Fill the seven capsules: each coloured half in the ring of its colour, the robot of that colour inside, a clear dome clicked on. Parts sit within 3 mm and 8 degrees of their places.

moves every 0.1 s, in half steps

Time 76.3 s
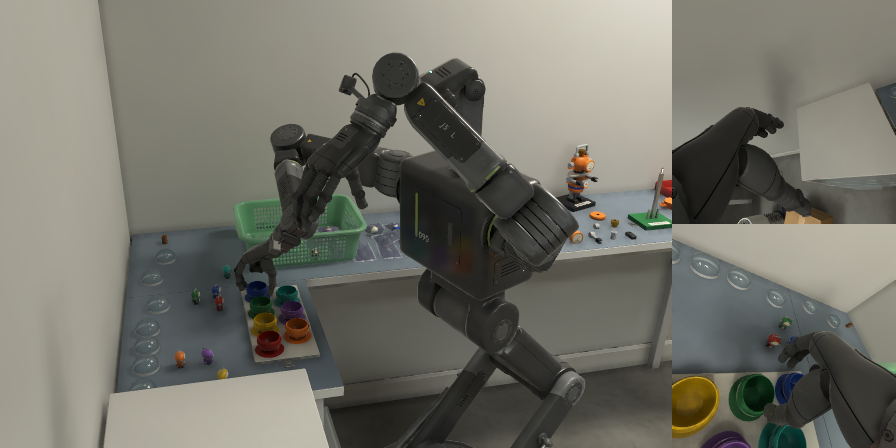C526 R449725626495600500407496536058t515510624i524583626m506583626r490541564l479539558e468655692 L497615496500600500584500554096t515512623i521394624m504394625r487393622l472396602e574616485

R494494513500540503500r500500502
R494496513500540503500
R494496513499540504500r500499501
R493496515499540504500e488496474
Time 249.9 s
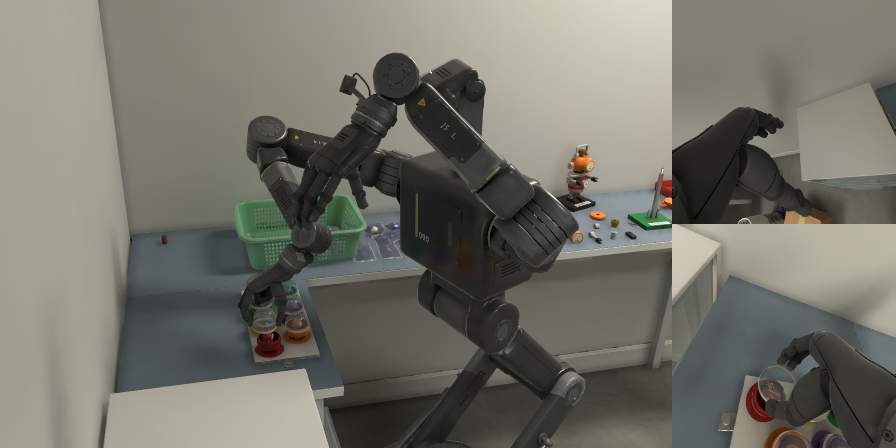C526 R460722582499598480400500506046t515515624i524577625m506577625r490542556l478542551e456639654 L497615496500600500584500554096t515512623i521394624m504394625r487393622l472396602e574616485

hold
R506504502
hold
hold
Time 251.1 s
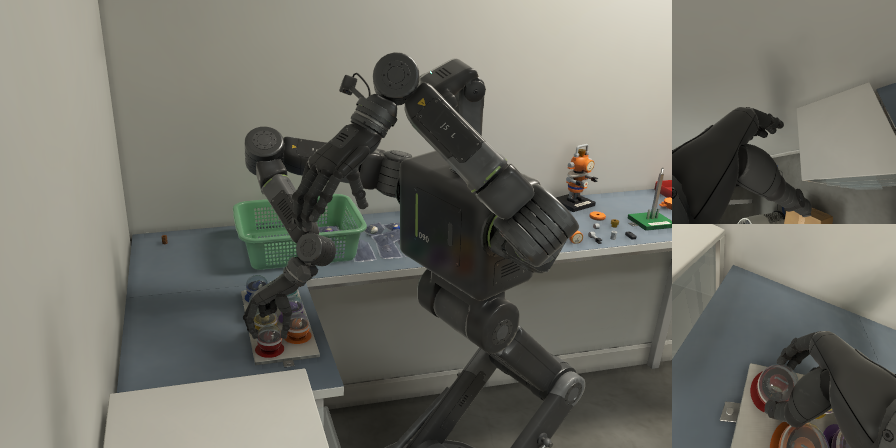C526 R461730582498598478400499505048t515514625i524577625m506578625r490542556l478542551e455645652 L497615496500600500584500554096t515512623i521394624m504394625r487393622l472396602e574616485

hold
hold
R502508501
R502512501
R500518500
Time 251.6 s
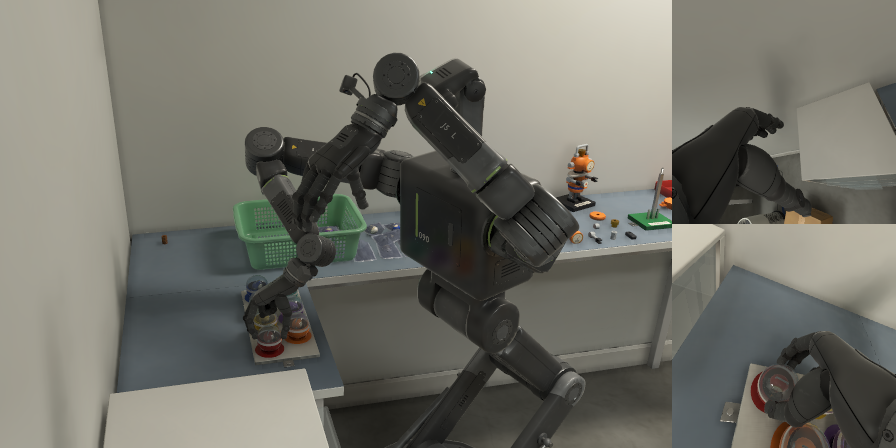C526 R461730582498598478400499505049t515513625i524577625m506578625r490542556l478542551e455645652 L497615496500600500584500554096t515512623i521394624m504394625r487393622l472396602e574616485

R500522500
R501524498
R503528500
hold
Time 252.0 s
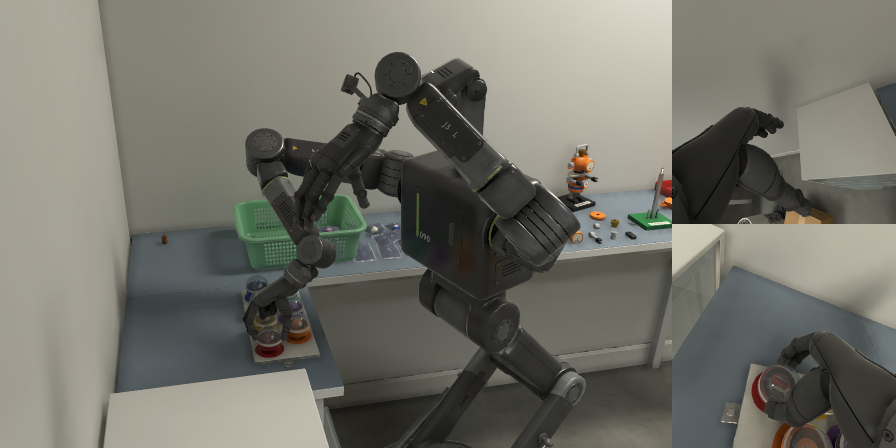C526 R461731582497597477400498505049t516513624i524577625m506577625r490542556l478542551e455646651 L498615496500600500584500554096t515512623i521394624m504394625r487393622l472396602e574616485

R502524501
R502514501
R503504503e500510503
R503496503e500510510
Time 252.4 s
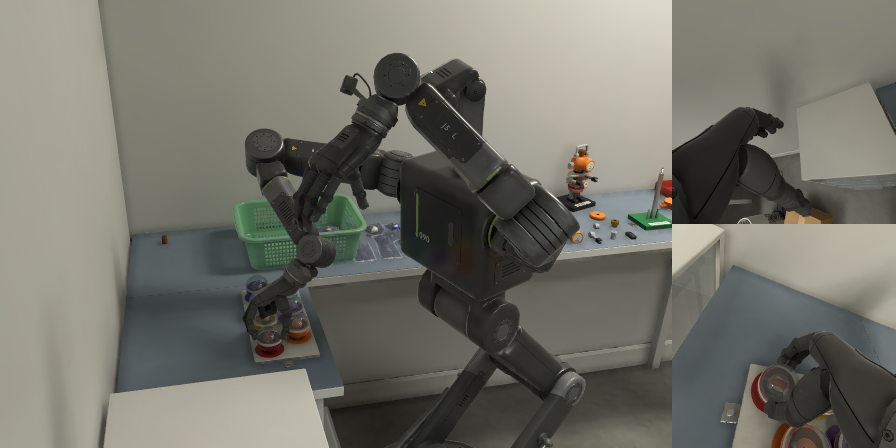C526 R461731582498598478400499505049t516513624i524576625m506578625r490542556l478542551e455646652 L497615495500600500584500554096t515512623i521394624m504394625r487393622l472396602e574616485

R503490503e501512511
hold
R503492503
hold
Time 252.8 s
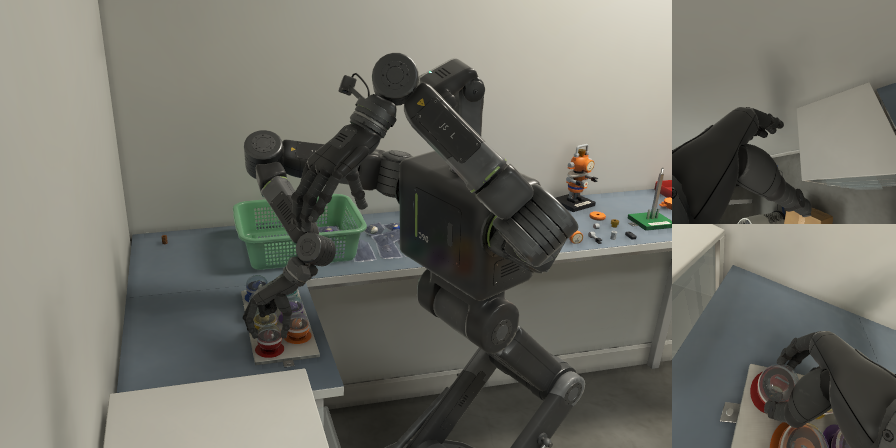C526 R461730582498598478400499505049t516513624i524577625m506578625r490542556l478542551e455648653 L497615496500600500584500554096t515512623i521394624m504394625r487393622l472396602e574616485

hold
hold
R502502501t502533492i498485497m500484495r500501500
R502504501t501514498i499494499m500493498
R502506501t500499500i500501500m500501500r500499500
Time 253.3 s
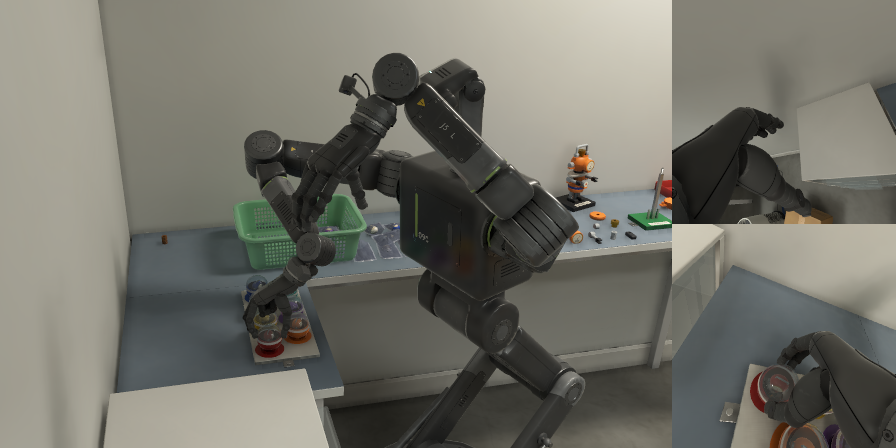C526 R461730582498598478400499505049t516513624i524577625m506578625r490543556l478542551e455648654 L497615495500600500584500554096t515512623i521394624m504394625r487393622l472396602e574616485

R503506500r500499500
Rt500498500i500501500m500501500
R502502501
Rt500507500i499497500m500498500r500498510l501497508
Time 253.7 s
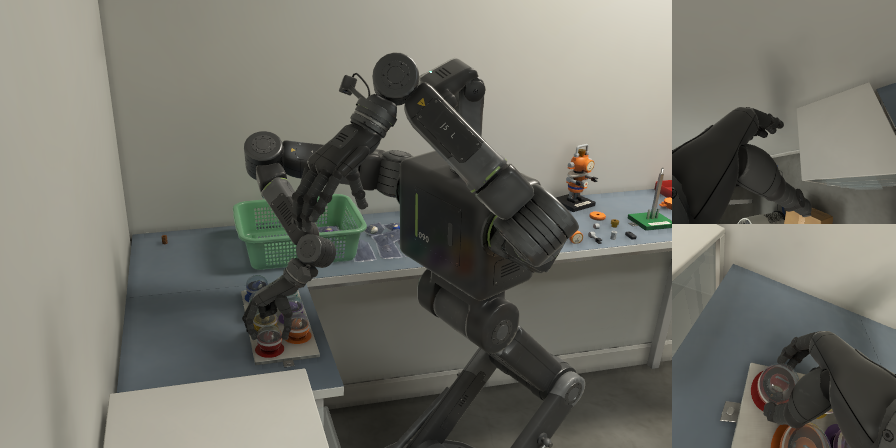C526 R461731582498598478400499505054t516511624i525579625m506580625r490542556l478542551e455648653 L497615496500600500584500554096t515512623i521394624m504394625r487393622l472396602e574616485

Rt500515499i499493500m500494499r500499507l501498507
Rt501524497i498489499m500489498r500500503l501499503
R502498501t500511499i499495499m500495499r500500498
R502496501t500498500i500501500m500501500r500500496l500500497
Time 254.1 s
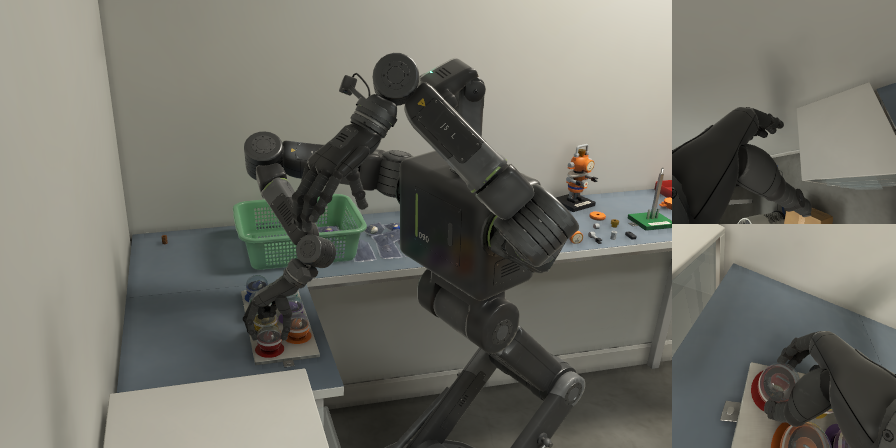C526 R461731582498598478400499505050t516513625i524578625m506579625r490541562l479540556e455648653 L497615495500600500584500554096t515512623i521394624m504394625r487393622l472396602e574616485

Rt500497500i500502500m500502500l500500497
R502496501t500496500i500502500m500503500l500500498
R502494501t500497500i500503500m500503500r500500499
Rt500496500i500503500m500503500l500501499
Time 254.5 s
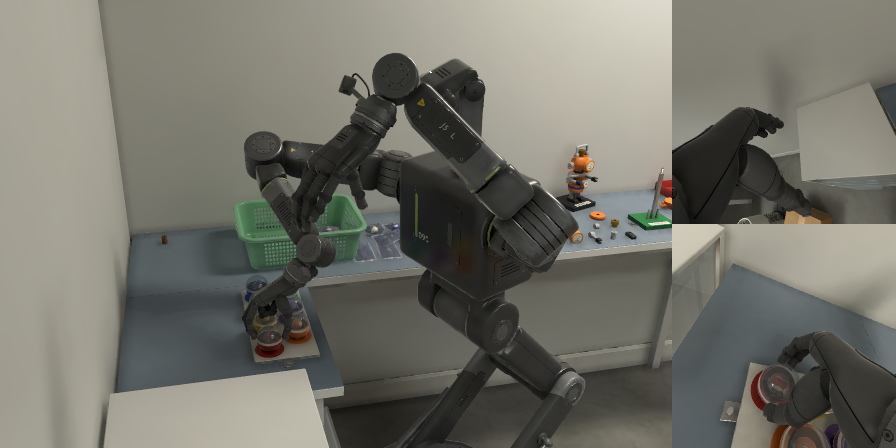C526 R461731582498598478400500505056t516510625i524581625m506582625r490541559l479540553e455648653 L497615495500600500584500554096t515512623i521394624m504394625r487393622l472396602e574616485

R502486501t500492500i500510500m500508500r500500502l500500502
R502470501t500488500i500514500m500513500l500499504
R499444504t500484499i500517500m500517500l500499503
R501422508t500485498i500515499m500517500r500500502l500500503
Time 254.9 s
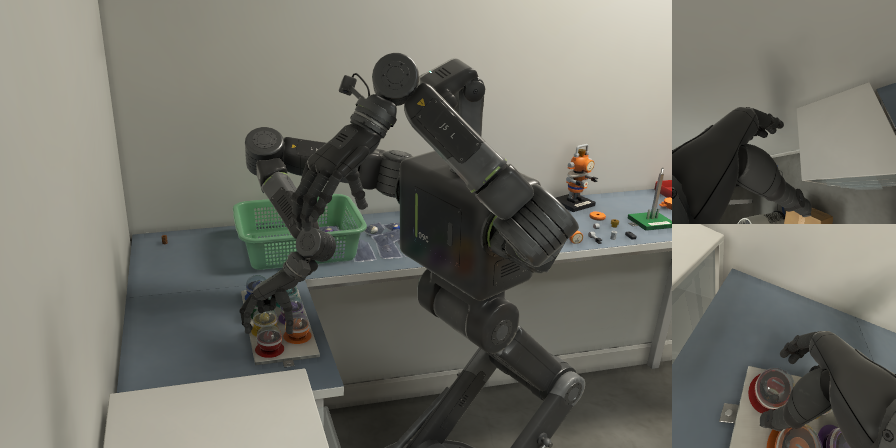C526 R461725583498598478400500505084t516497625i524596626m506595625r490541561l478539556e455645655 L497615495500600500584500554096t515512623i521394624m504394625r487393622l472396602e574616485

R498404522r500500502
R495394535i499504499
R488402555r500500502l500500502e537456590
R484418575r500500502
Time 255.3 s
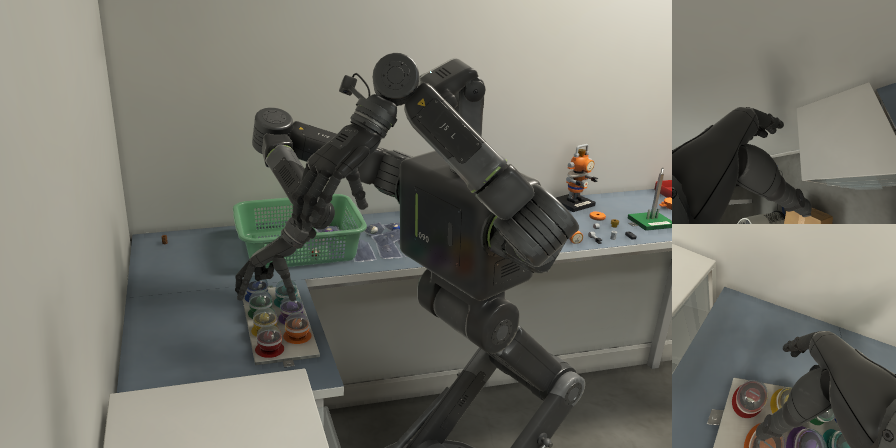C526 R459706589498598478400499505096t516488623i524605624m506606625r490540563l478540558e460635669 L497615495500600500584500554096t515512623i521394624m504394625r487393622l472396602e575616485

R485446584
R486470579r500500502l501500501
R490488556
hold
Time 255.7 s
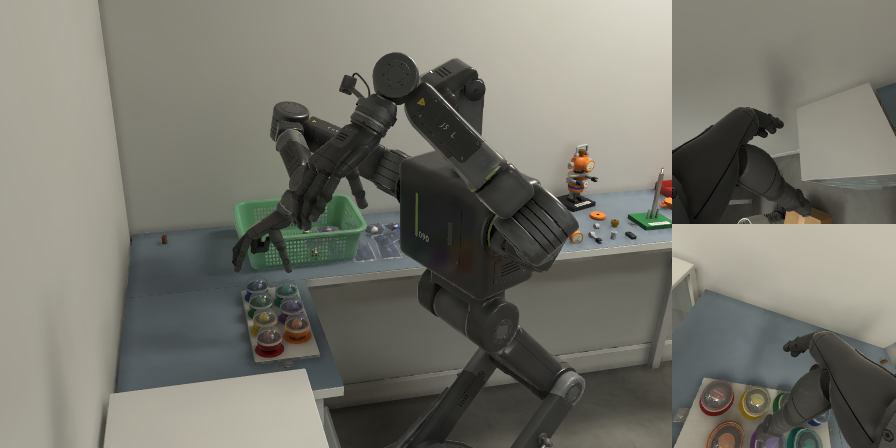C526 R456699604499598478400500505096t516487623i523605624m506606625r490540565l479539560e469639690 L497615496500600500584500554096t515512623i521394624m504394625r487393622l472396602e574616485

hold
hold
R501498498
hold
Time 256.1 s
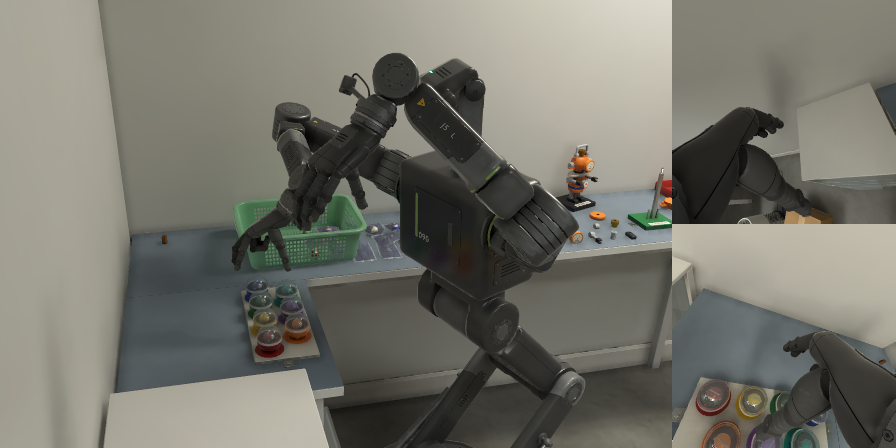C526 R456699604498598478400499505096t516487623i523605624m506606625r490540566l479539560e469639691 L497615495500600500584500554096t515512623i521394624m504394625r487393622l472396602e574616485

hold
hold
hold
hold
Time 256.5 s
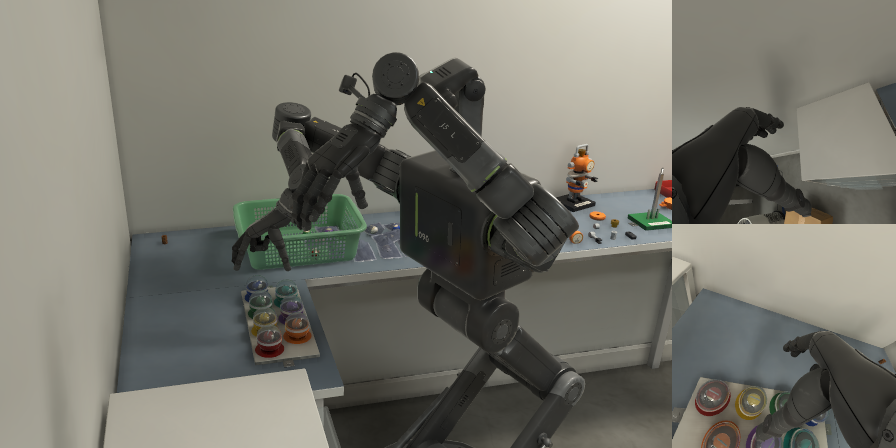C526 R456699604498598478400499505096t516487623i523605624m506606625r490540566l479539560e469639691 L497615496500600500584500554096t515512623i521394624m504394625r487393622l472396602e574616485

hold
hold
hold
hold
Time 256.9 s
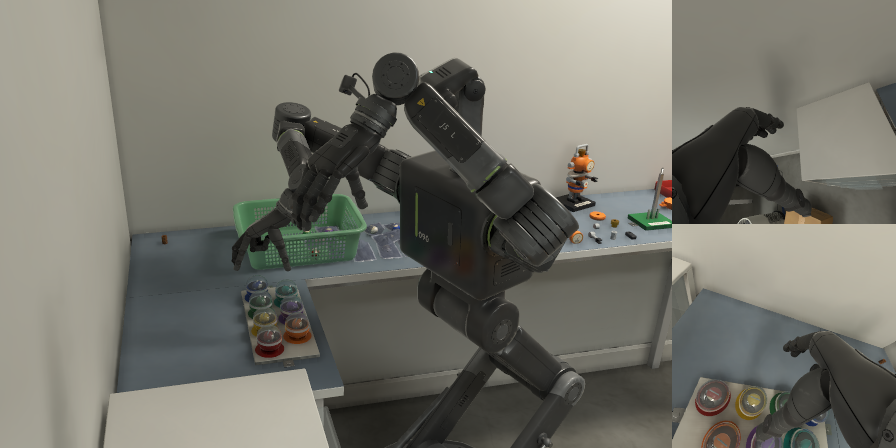C526 R456699604498598478400499505096t516487623i523605624m506606625r490540566l479539560e469639691 L497615496500600500584500554096t515512623i521394624m504394625r487393622l472396602e574616485

hold
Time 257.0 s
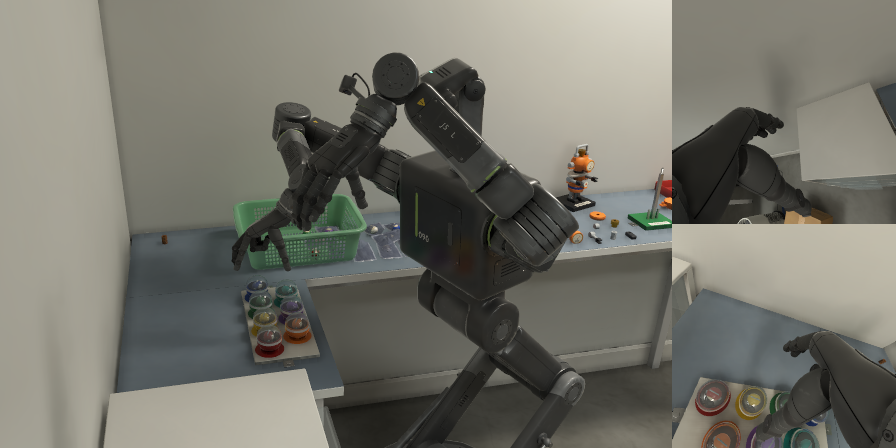C526 R456699604498598478400499505096t516487623i523605624m506606625r490540566l479539560e469639691 L497615496500600500584500554096t515512623i521394624m504394625r487393622l472396602e574616485

hold
hold
hold
hold
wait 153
done
